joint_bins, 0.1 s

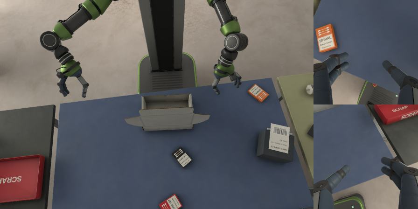R joints 48 -10 97 54 -88 35, 442 -411 152, 63 -12 -77, -19 -98 0, 67, tips 0 -43 145, 12 42 147, -12 42 146. L joints 19 -18 93 39 -58 63, 410 293 52, 36 27 -89, 33 -93 -15, 74, tips 0 46 145, 12 -45 147, -12 -45 147. Torso joints 816. Base. Camera 868 18 1016, -37 -6 -92, 2 100 -8

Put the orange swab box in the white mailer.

128 128 128 128 128 128 137 128 128 128 128 128 128 128 128 128 142 132 126 131 126 120 149 128 128 128 128 128 128 128 128 128 128 128 128 128
